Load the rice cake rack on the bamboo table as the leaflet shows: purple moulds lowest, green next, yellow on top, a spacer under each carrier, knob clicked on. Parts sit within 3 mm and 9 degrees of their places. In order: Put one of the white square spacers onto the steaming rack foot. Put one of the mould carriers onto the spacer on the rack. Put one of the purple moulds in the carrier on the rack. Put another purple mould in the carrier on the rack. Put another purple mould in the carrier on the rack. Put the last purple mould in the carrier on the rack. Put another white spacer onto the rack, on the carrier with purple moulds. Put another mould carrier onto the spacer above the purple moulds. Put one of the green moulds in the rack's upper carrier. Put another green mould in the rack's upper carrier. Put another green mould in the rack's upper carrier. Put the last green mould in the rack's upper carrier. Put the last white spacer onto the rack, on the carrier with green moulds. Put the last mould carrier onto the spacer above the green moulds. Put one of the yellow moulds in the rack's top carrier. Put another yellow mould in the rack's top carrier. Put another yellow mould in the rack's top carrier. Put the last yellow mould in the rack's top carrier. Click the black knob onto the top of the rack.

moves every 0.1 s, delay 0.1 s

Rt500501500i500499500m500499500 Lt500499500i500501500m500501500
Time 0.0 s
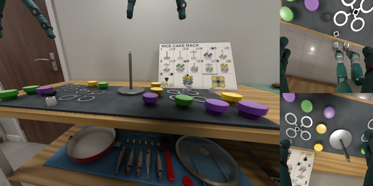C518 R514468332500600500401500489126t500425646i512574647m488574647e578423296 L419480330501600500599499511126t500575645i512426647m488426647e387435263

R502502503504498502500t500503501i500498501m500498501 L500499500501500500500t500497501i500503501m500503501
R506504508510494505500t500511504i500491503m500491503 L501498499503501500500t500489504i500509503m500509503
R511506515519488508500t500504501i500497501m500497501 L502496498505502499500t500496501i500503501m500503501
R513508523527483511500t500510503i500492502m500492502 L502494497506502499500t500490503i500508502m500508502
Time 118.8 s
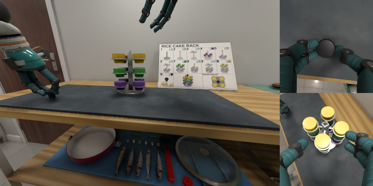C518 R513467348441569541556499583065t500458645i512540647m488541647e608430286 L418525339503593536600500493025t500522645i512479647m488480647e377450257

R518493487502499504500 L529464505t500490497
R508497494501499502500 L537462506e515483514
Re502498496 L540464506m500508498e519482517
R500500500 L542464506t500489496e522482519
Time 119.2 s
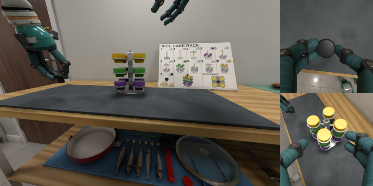C518 R520464344436564543555499584065t500458645i512540647m488541647e619434277 L431509340503593536600500493025t500522645i512479647m488480647e382444261

L542464507
L543467506500500500500
L544467506
L545469506
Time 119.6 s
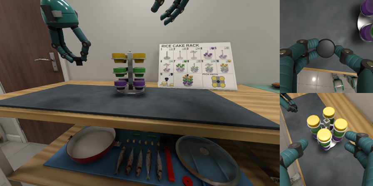C518 R520464344436564542555499584065t500458645i512540647m488541647e619433276 L450494343503593536600500493025t500522645i512479647m488480647e392437270

L547473507
L549478508e539486519
L551480509e543486518
L552484508e543490516
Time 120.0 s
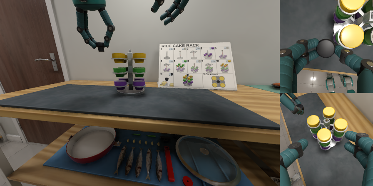C518 R520464344436564542555499584065t500458645i512540647m488541647e619433277 L471483346503593536600500493025t500521645i512479647m488480647e407431279

L550487508
L538492506
L525494505501500499500
L512497502
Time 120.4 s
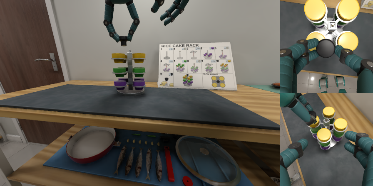C518 R520464344436564542555500584065t500458645i512540647m488541647e618433276 L490478349503593535600500493025t500521645i512479647m488480647e425428285

hold
L500500500
hold
L500500501t500488496i500511496m500510496
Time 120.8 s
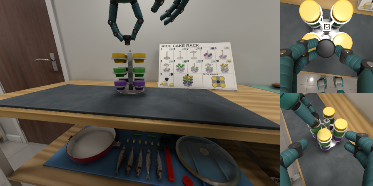C518 R520464344436564542555499584065t500458645i512540647m488541647e619433277 L492478350503593536600499493025t500521645i512479647m488480647e428428286

L500500508t500481492i500516494m500516494
L501501516t500477490i500519493m500519493
L502501522t500476490i500519493
L502501523
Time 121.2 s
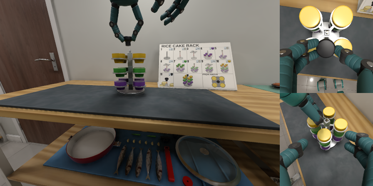C518 R520464344436564542555499584065t500458645i512540647m488541647e619433277 L492478354504593536600499493023t500521645i512480646m488481646e430429287

L501501518
L501501510
L501502504
L500504501
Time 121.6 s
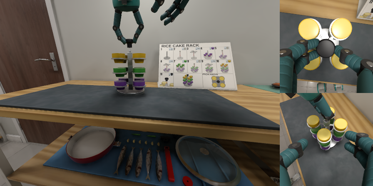C518 R520464344436564542555499584065t500458645i512540647m488541647e619433276 L492478361504593536600499493023t500521645i512480646m488481646e435432290

L500506500
L500506500
hold
hold
